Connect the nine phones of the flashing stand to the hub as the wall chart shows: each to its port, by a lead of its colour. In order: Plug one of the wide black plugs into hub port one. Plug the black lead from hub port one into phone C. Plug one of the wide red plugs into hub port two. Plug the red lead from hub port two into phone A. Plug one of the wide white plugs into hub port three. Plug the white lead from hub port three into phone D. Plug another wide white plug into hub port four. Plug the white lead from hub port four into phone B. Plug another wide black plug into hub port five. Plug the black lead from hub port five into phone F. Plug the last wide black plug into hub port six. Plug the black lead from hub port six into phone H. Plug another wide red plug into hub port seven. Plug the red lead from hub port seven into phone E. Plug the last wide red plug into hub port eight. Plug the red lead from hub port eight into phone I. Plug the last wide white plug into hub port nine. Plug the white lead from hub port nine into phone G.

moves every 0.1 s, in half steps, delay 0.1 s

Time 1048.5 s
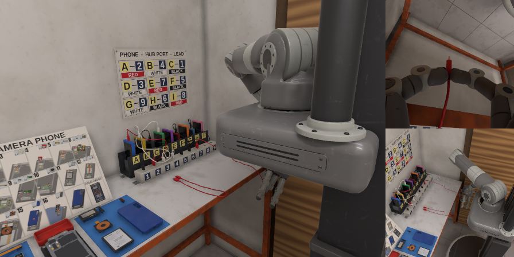C515 R572635488453587517472504404001t500485657i530626655m500510659r470626655e544498479

R505464496
R502474497
hold
R500496500
hold
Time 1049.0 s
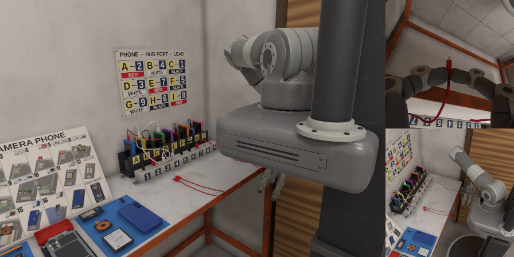C515 R573628487453587517472504404001t500485657i530626655m500510659r470626655e543491479

hold
hold
hold
R500496500
R500484500e496486500
R500470500e496474500
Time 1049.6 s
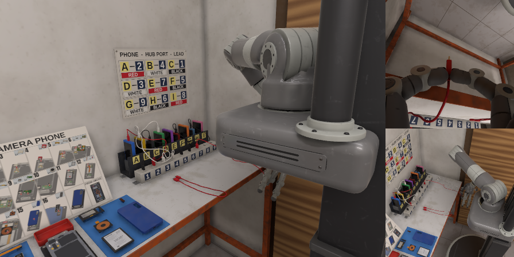C515 R573627487453587517472504404001t500485657i530626655m500510659r470626655e543491479

R500468500e497468501
R500480500e502476501
R500494500e504492500
hold
hold
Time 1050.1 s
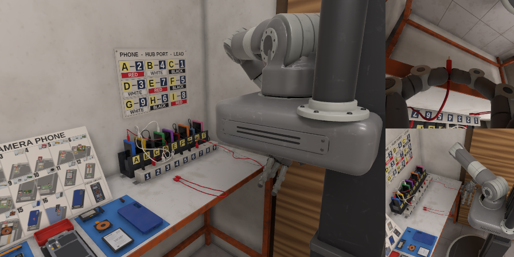C515 R573622487453587517472504404001t500485657i530626655m500510659r470626655e543485479

hold
hold
hold
R500488500
R500474500
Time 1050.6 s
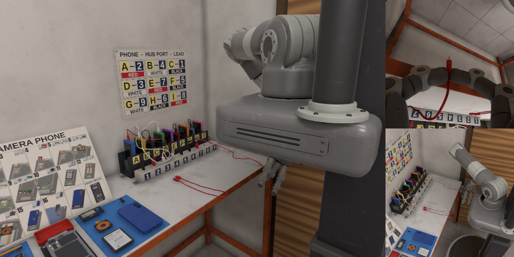C515 R573621487453587517472504404001t500485657i530626655m500510659r470626655e543485479

R498458499
R495440501
R484424507500502500500
R474416512501504503500e466428482
R462416517501506503500
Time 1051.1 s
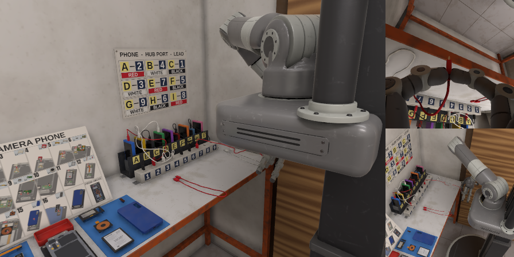C515 R571605488454587518470504405001t500485657i530626655m500510659r470626655e539473477

R454416522501506503500
R449420523500506504500
R445422525500508504500
R441426528500510504500
R439430528500510504500
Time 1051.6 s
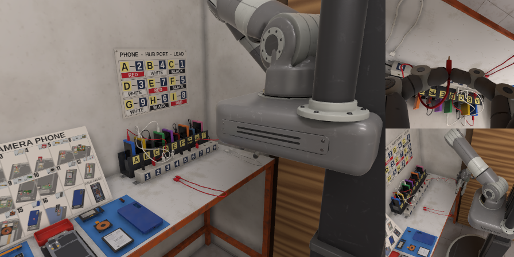C515 R557582495453585522463504407001t500485657i530626655m500510659r470626655e527451467

R436432529501508505500e463440450
R433436530501508505500e464446448
R432440531501510505500e467448445
R428442534501512505500e472452446
R426446535500512507500e474456447
